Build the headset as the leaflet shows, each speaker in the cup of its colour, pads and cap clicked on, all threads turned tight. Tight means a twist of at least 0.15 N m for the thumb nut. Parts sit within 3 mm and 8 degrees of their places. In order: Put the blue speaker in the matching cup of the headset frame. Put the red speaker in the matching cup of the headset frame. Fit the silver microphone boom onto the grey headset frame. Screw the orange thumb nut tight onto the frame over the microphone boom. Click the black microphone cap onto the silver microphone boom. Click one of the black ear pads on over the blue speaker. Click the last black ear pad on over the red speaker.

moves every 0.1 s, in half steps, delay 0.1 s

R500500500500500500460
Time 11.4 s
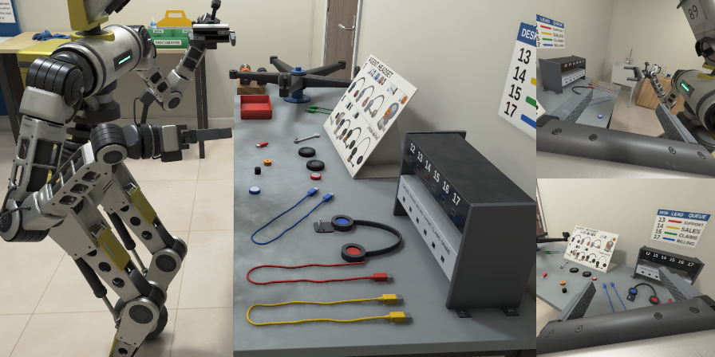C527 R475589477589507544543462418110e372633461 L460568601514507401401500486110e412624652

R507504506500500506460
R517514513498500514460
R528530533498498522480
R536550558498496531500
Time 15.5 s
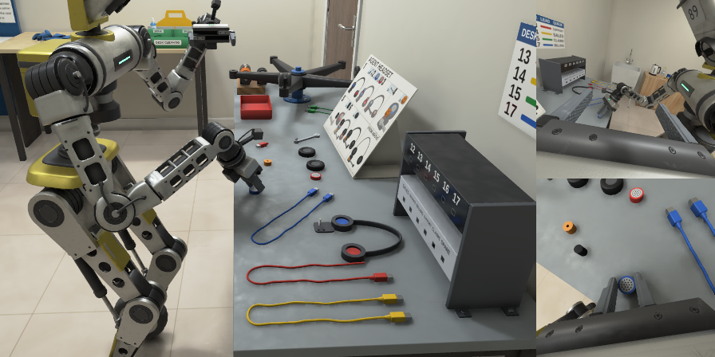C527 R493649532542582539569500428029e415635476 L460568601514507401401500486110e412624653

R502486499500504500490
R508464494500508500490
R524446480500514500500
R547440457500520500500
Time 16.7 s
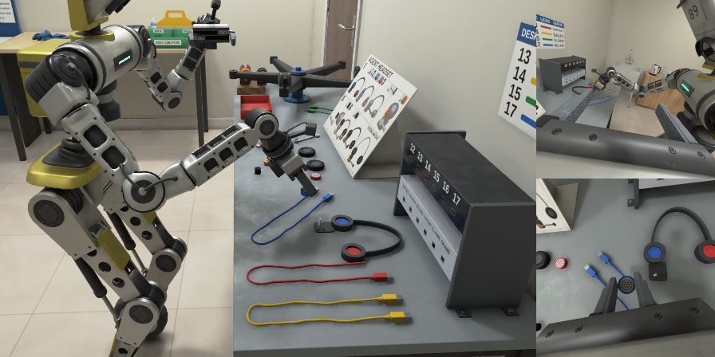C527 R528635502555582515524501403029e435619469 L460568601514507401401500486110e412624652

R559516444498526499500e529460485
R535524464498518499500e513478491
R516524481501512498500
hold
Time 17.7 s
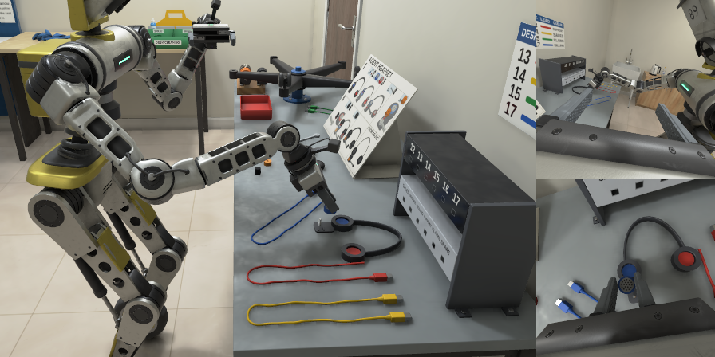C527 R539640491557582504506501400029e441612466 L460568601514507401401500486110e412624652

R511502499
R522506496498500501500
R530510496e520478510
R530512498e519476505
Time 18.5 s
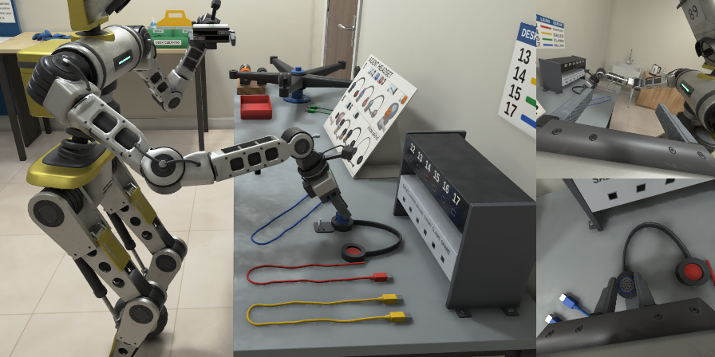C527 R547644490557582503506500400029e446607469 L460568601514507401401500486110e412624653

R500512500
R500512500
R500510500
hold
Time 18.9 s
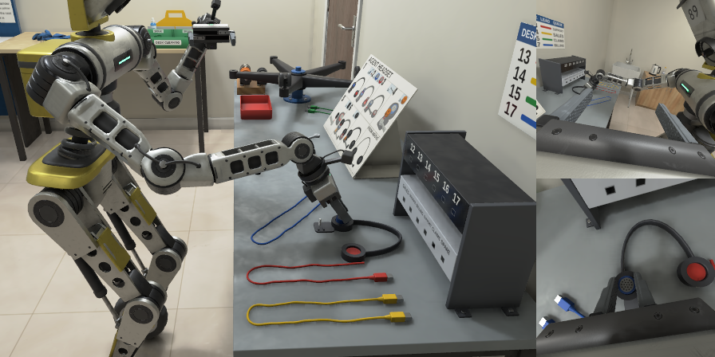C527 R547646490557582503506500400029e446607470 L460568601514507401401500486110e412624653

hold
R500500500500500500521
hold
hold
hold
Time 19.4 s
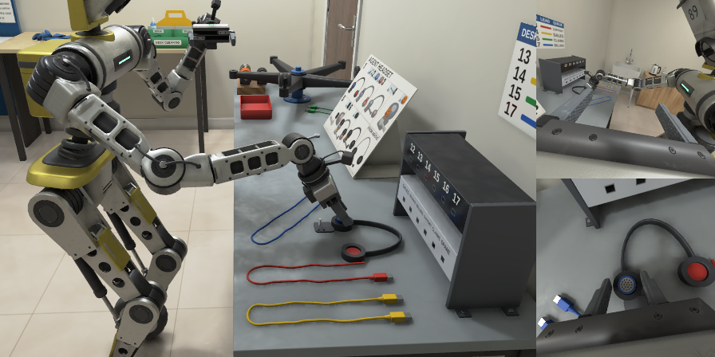C527 R547647490557582503506500400050e446607470 L460568601514507401401500486110e412624653

R499496502
R498478506501498498500
R496460515501496498500
R493454542499492498500
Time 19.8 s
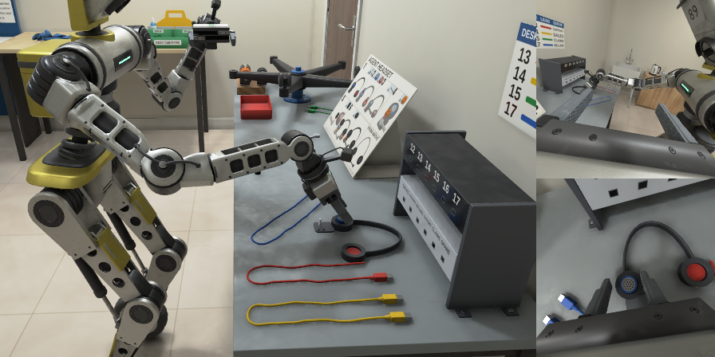C527 R547644491558582504507500400050e446607469 L460568601514507401401500486110e412624653

R488460572499488496500
R485476591501486496500
R481490598501486496500
R482498601502486494500
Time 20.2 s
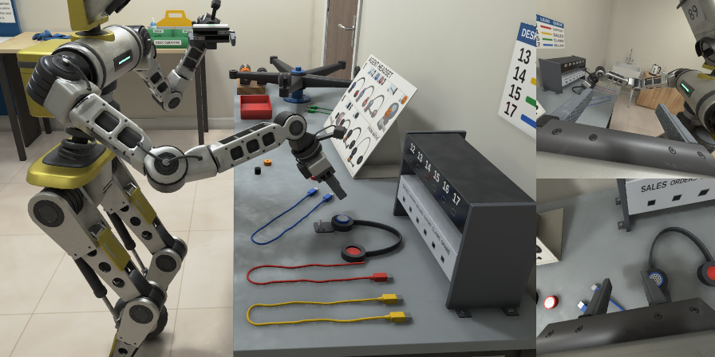C527 R544637504559580508514499401050e447607472 L460568601514507401401500486110e412624653

R482500603502484494500e507502527
R480502602502484494500e509498527
R480500600502486494500
R480500602503486497500
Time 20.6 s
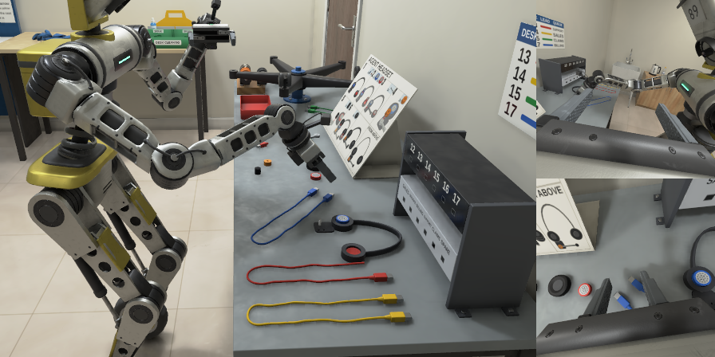C527 R540637529561577516526499404050e448608478 L460567601514507401401500486110e412624652

R482502601503486497500e513492537
R483510591501486496500e510492532
R485518575501488496500
R490528549503490497500
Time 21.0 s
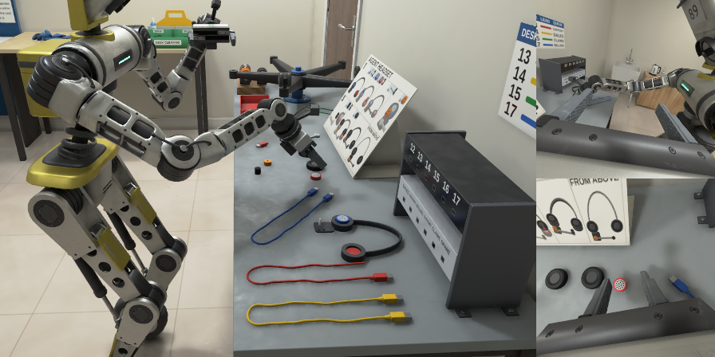C527 R536638549562575523536499407050e450607486 L460568601514507401401500486110e412624652

R495528524502494499500
R498518506
R499506502500498500500
hold
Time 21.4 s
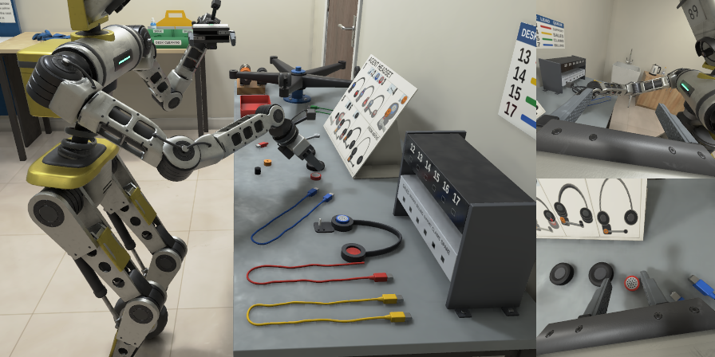C527 R535643554561574526539500408050e450609490 L460568601514507401401500486110e412624652

hold
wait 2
R505506497
R510512494
R510520494501500498500
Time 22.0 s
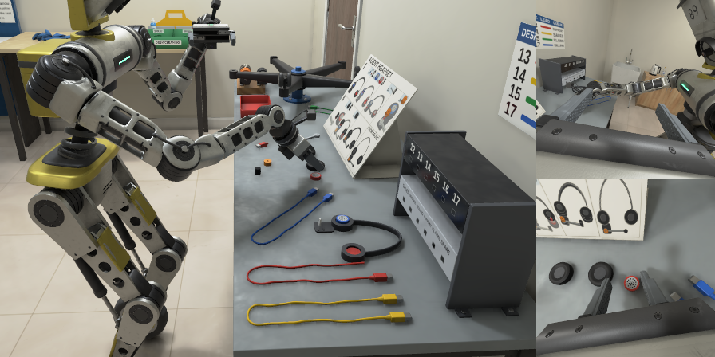C527 R535643554561574527540500408050e450609490 L459568601514507401401500486110e412624652

R505526495
R503528497
R502520499
hold
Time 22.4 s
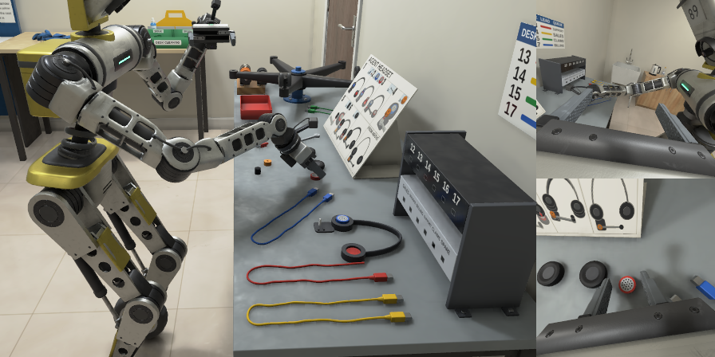C527 R537648553562574527540500408050e449610490 L460568601514507401401500486110e412624652

hold
hold
R500500500
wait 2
R500500500500500500460
R500500500500500500460
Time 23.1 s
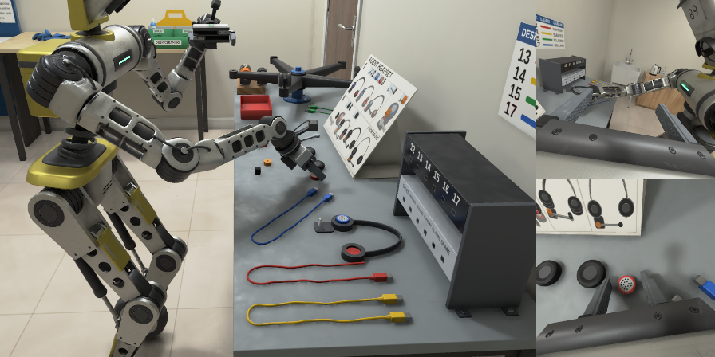C527 R537650553562574527540500408050e449611491 L460568601514507401401500486110e412624652

R500500500500500500461
hold
R499488496500502500500
R499468487500504500500
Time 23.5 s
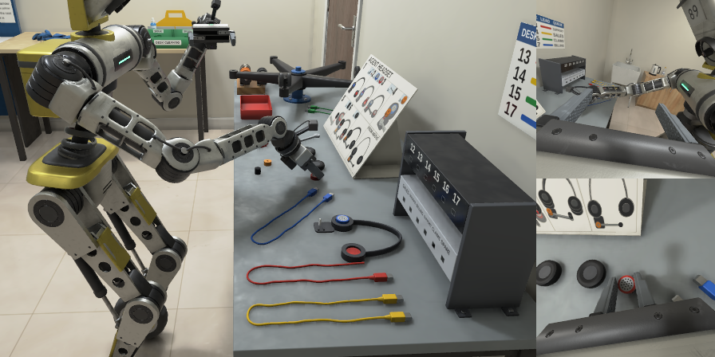C527 R537650553562574527540500408029e449611491 L460568601514507401401500486110e412624652

R503450468500506500500
R504442441499510502500
R504448418499512502500
R506460404500514500500
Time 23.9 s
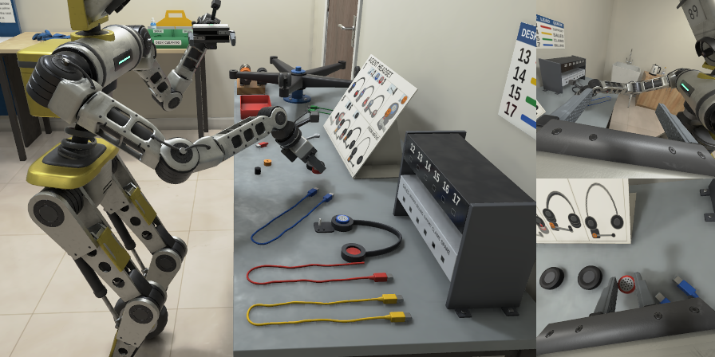C527 R537640546563574524535500406029e449608485 L460568601514507401401500486110e412624652

R508474398500514500500
R509486394499514502500
R509494393499516502500
R507500394500518500500
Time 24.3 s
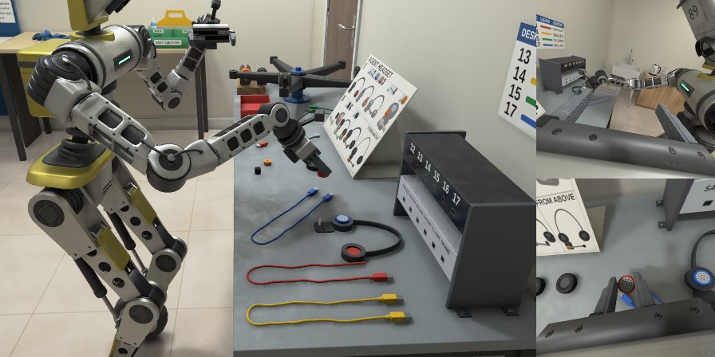C527 R539634524565575517526500403029e447607472 L460568601514507401401500486110e412624652

R509502393500518500500
R509506393500518500500
R509506393500518500500
R509506394500518500500
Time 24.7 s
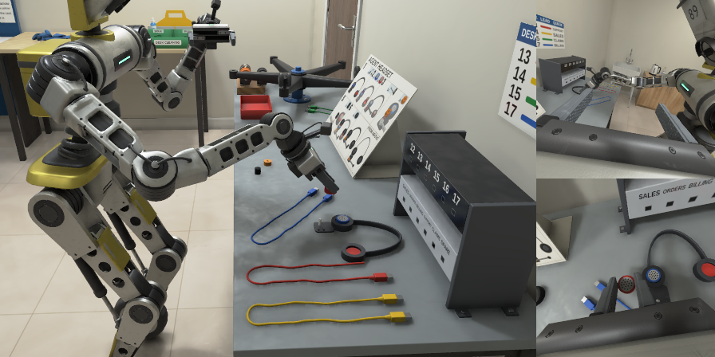C527 R540634501566575508512500401029e442606461 L460568601514507401401500486110e412624652

R509504393498518499500
R507504392498516499500
R506506398500516500500
R503510405500516500500
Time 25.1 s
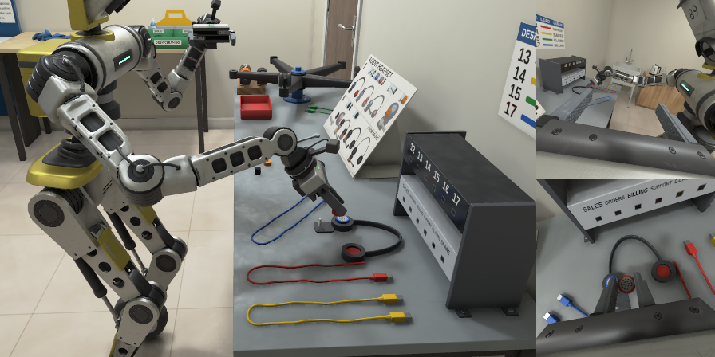C527 R542635480567575500501500400029e438604454 L460568601514507401401500486110e412624652

R502516426500514500500
R500524454500510500500
R500522477
R500510492500502500500
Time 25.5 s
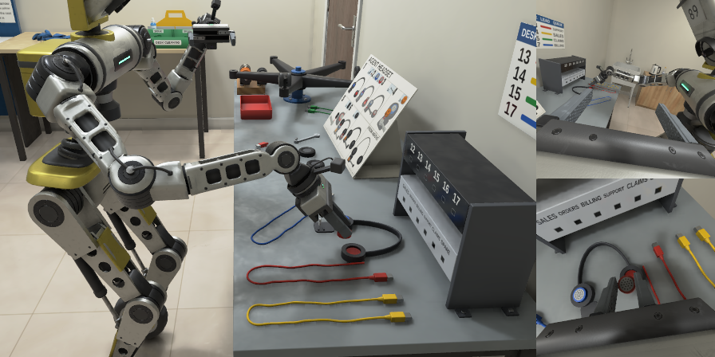C527 R543639461566575493490500401029e436604450 L460568601514507401401500486110e412624652

hold
R499500502
hold
hold
hold
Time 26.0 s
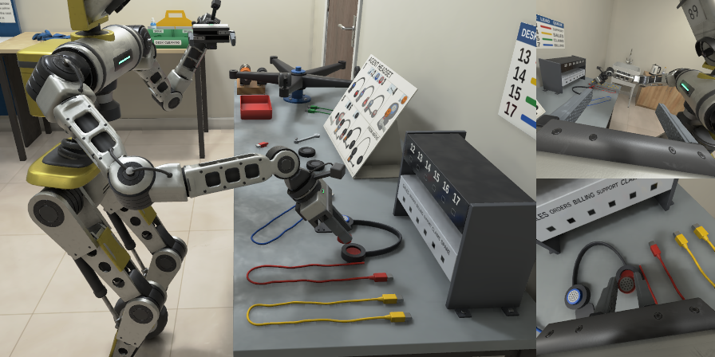C527 R543640460566575493489500401029e436604450 L460568601514507401401500486110e412624652

R513506499
R526512497499500498500
R528518497
R521520498
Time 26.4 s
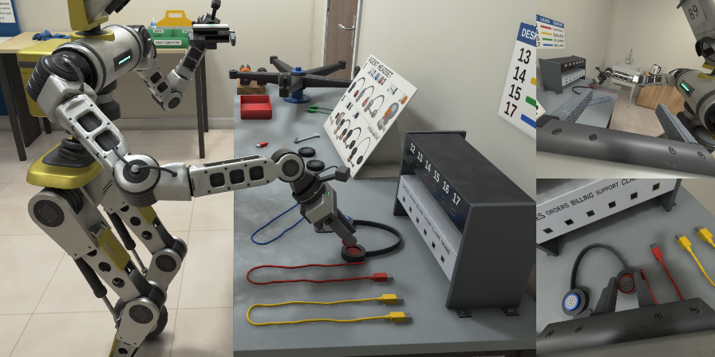C527 R546642460567574492489500401029e438604452 L460568601514507401401500486110e412624652

R511518499
R502514499
R500514500
R500514500
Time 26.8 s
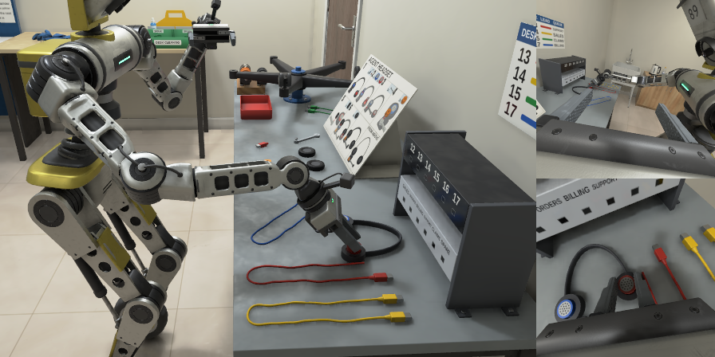C527 R548645460567574492489500401029e440604455 L460568601514507401401500486110e412624652

hold
hold
hold
R500500500500500500513 L500500500500500500460
L500500500500500500460
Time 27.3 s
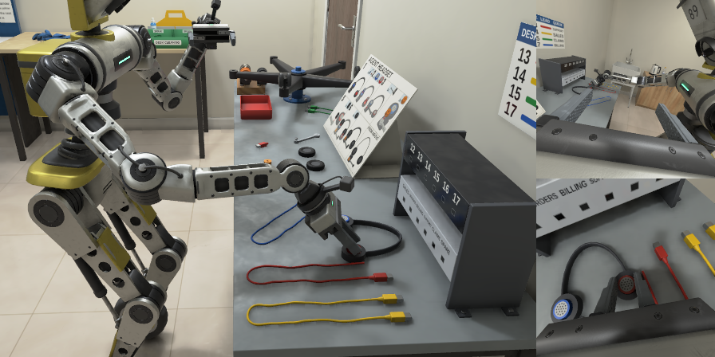C527 R548647460567574492489500401029e440604456 L460568601514507401401500486110e412624652

L500500500500500500460
L500500500500500500463
hold
hold
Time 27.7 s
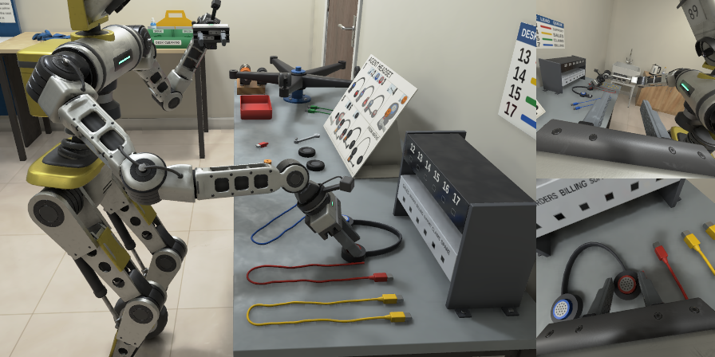C527 R548647460567574492489500401042e440604456 L460568601514507401401500486040e412624652

R500490500 L506504502504498501500
R500474500 L515512504510494501500
R500454500 L533530507518490503500
R498440499 L555554511524486505500
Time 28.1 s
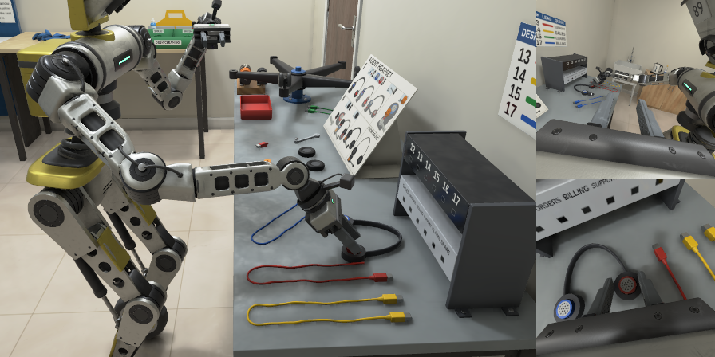C527 R548644460567574492489500401042e440604455 L461569602516511402401500484040e412623654

R500440500 L572570516525484507500
R500452500 L576578517525484507500
R500470500 L578580518527484507500
L576580517527482507500
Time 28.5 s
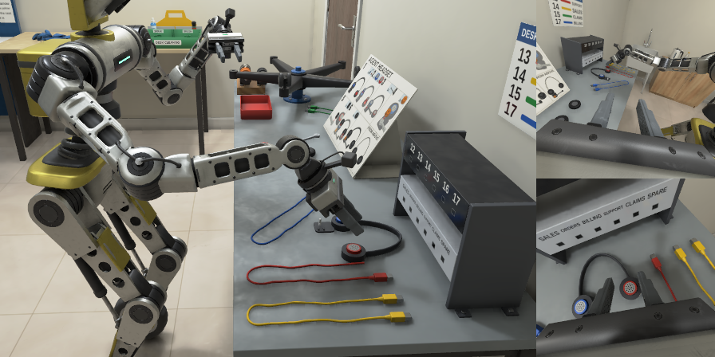C527 R548632460567574492489500401042e441600453 L475582605525529408404499474040e412620657

L576578519527482507500
L578578519526482509500
L578578519526482511500
L576578519526484511500
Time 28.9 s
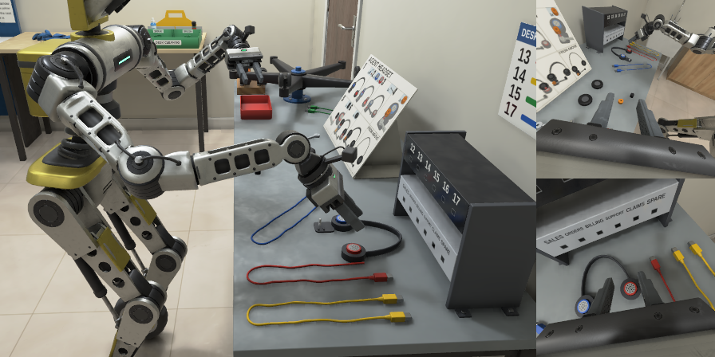C527 R548631460567574492489500401042e441599452 L492600609533548419408499462040e415616660

L576578519524484511500
L575578521524482511500e542492491
L573578520523482513500e547498482
L572578518522484512500
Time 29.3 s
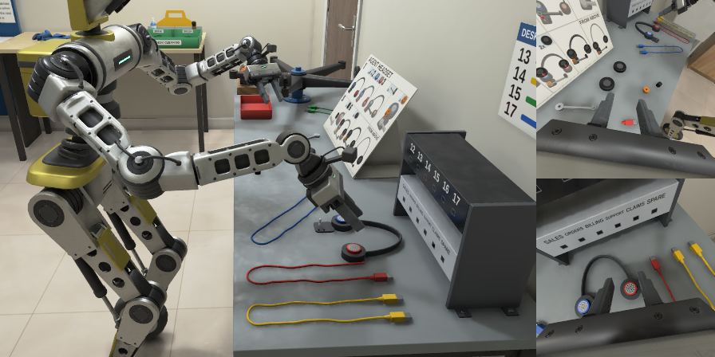C527 R548631460567574492489500401042e441599452 L508617613537565433413500451040e423612660

L566578516522484512500
L556576514520486512500
L543564510516488511500
L525550507510490507500
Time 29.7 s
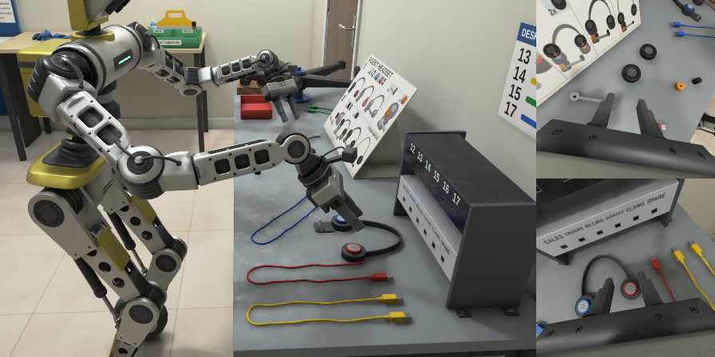C527 R548631460567574492489500401042e441599452 L522634617536578449419500442040e433612655

L510530503507494504500
L502512501
hold
hold
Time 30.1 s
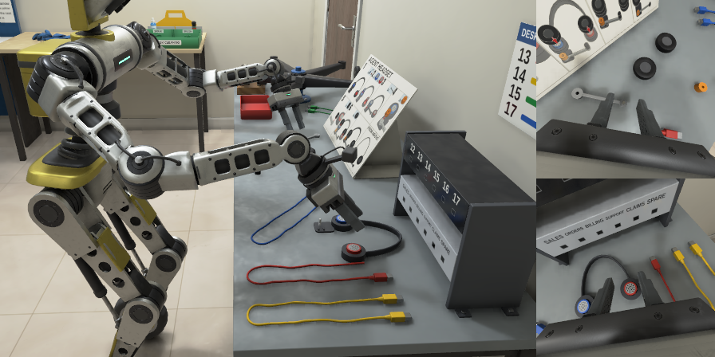C527 R548631460567574492489500401042e441599452 L525641618535582455421500438040e436612653

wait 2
L503508497
L506516493
L507524491
L504528495
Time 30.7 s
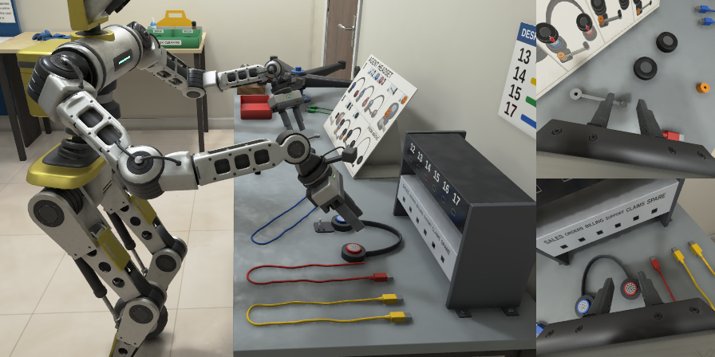C527 R548631460567574492489500401042e441599452 L525643617535582455421500438040e436613652

L501528498
L500520500
hold
L500502500
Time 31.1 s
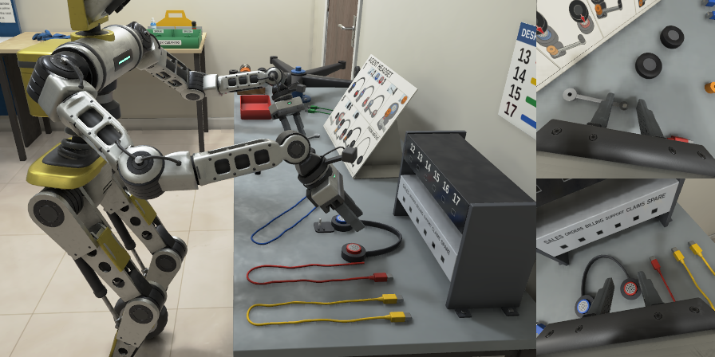C527 R548631460567574492489500401042e441599452 L526648616535582455421500438040e436614651

hold
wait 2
L500500500500500500460
hold
hold
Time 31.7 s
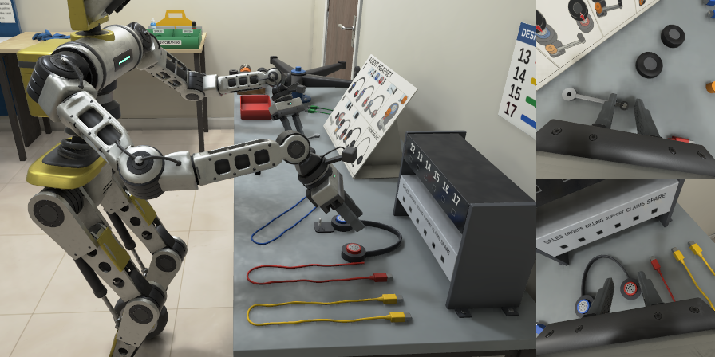C527 R548631460567574492489500401042e441599452 L526649616535582455421500438017e436614651

hold
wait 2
R493498496 L498486499
R478494488 L496464499500498500500e501496504
R469494479 L480444490500490500500e488496513
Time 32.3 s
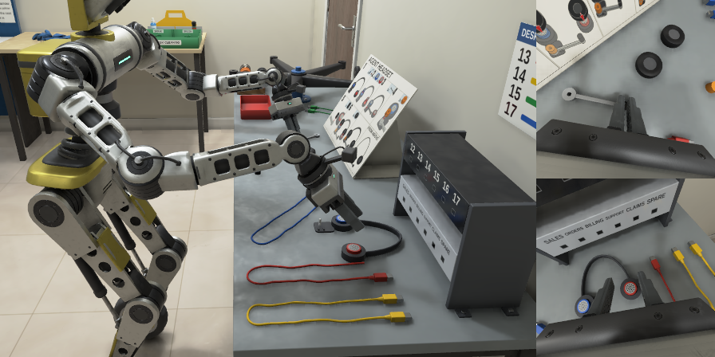C527 R548631460567574492489499401042e440599452 L526648616535582455421500438006e436614651

R467498478 L454440479500480500500e464498525
R475500485 L429448470500474500500e448502531
R487500494 L418460465498470499500e443506528
L426474467498472501500e451508518
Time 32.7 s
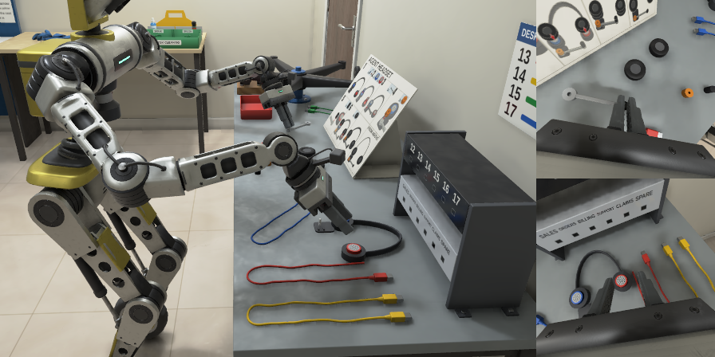C527 R541630456567574492489500401042e435600446 L517636612541582460430501429006e429614656

L446482477499478502500
L470490488499488502500
L489498495500496500500
hold
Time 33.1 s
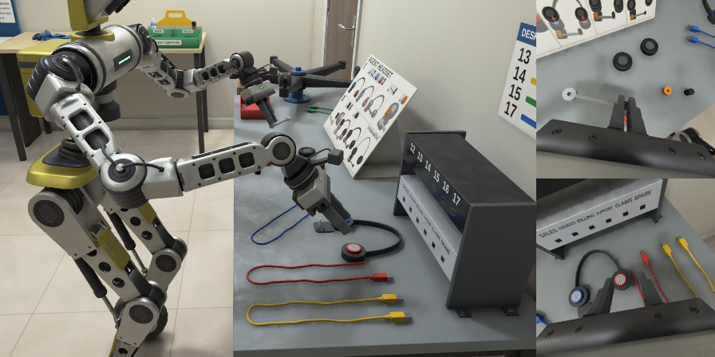C527 R541630455567574492489500401042e434601446 L505631607547582467443500418006e421615659

L500500500500500500500
hold
B500500498
B500500491
B500500481
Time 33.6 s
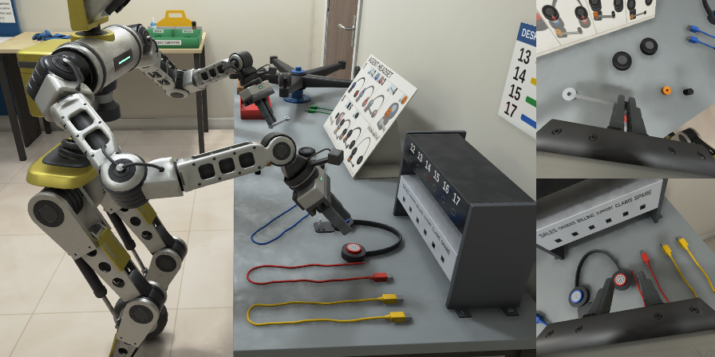C527 R541630455567574492489500401042e434601446 L505631607547582467443500418006e421615658

B500500470
R499500498 L501500498 B500500461
B500500452
R499502498 L501500498 B500500444
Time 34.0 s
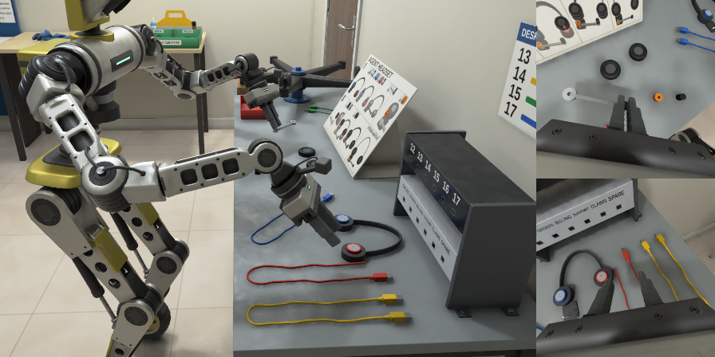C527 R532630442566574486480499402042e425601442 L509631596544582463436500423006e430615655

R499502498 L501500498 B500500437
L501500498 B500500431
B500500427
B500500423
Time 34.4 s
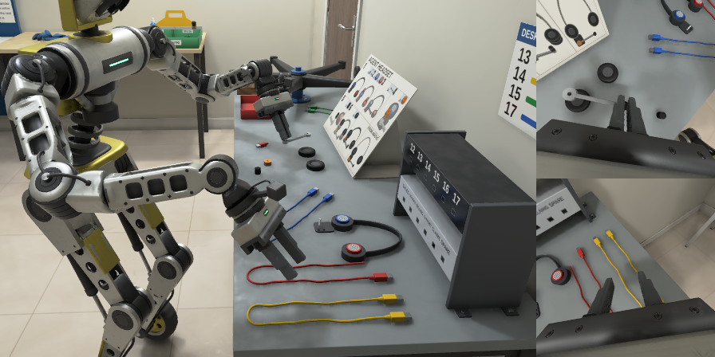C527 R509630416562574474463500407042e404601435 L515631572537582456423500436006e449615644

R498500499 B500500421
B500500420
B500500420
B500500422
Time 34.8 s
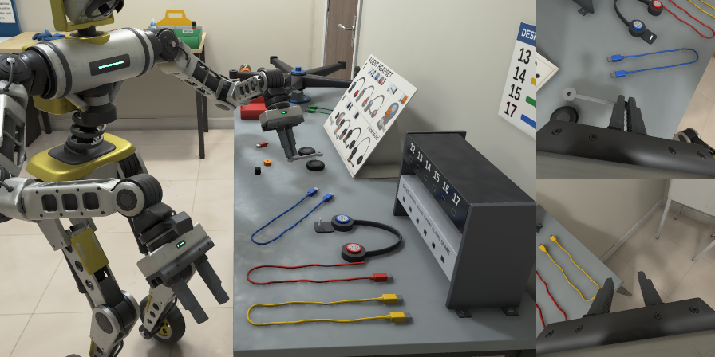C527 R473630389555574461442500419042e376601433 L516631539525582448410500456006e469615625

B500500425
B500500429
R502500501 B500500435
B500500442
